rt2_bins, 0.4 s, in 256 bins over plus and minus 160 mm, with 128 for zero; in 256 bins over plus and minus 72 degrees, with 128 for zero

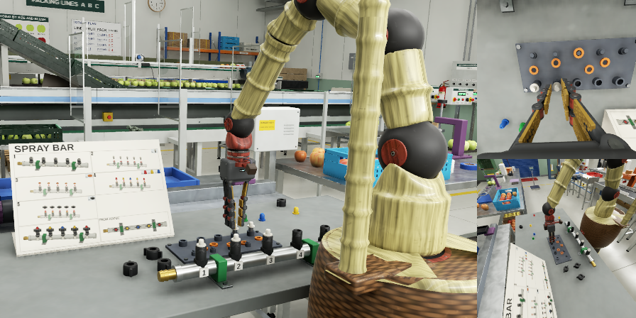R 564 81 912, 0 0 -100, 1 100 0, 22. Base. Camera -601 763 1337, 85 -50 -18, -50 -87 4

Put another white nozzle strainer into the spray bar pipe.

0 128 128 128 128 128 128 241 128 128 128
